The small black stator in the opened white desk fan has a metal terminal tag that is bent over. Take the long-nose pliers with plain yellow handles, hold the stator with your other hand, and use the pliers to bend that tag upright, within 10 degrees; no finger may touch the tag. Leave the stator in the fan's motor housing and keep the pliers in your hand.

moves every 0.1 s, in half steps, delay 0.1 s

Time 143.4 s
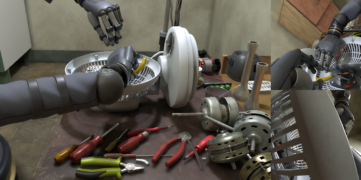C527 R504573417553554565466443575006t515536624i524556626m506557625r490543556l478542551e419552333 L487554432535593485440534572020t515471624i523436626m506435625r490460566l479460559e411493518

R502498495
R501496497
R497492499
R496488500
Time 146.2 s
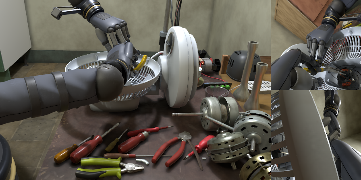C527 R503570417553554565466443575006t515536624i524556625m506557626r490543556l478542551e419552331 L492565430534593485440534572012t515466625i524440625m507440625r490460566l479460559e416501515

hold
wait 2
Lm499500500
hold
hold
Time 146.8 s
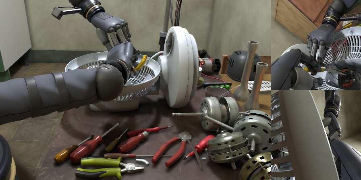C527 R503570417553554565466443575006t515536624i524556625m506557626r490543556l478542551e419552332 L492565430535593485440534572012t515466625i524440625m506440625r490460566l479460559e416501514

L496498502
L493496505
L488490507m501500500
Ri497489496m500490494 L482488510
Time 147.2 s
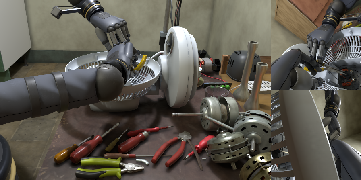C527 R503570417553554565466443575006t515536624i524556625m506557626r490543556l478542551e419552332 L491564431535593485440534572012t515466625i524440625m506440625r490460566l479460559e415500516

R500498500498502501500 L481488510498498501500
R500498500494504502500 L481492510498494501500
R501500502490504502500 L479500507499484503500
R501500502486506504500 L477506503497474503500
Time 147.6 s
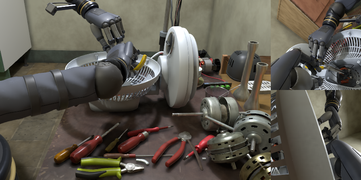C527 R503570417554557562468446578006t515536624i523556626m507557625r490543556l478542551e420550330 L487563433535593486436534568012t515466625i524440625m507440625r490460566l479460559e411503520

R498500501483510505500m499491496e508472477 L478510500495468504500
R498500501480512504500 L478510499494468502500
R499500503480510504500 L480510498496468502500
R500504504481510506500 L481514497497466503500
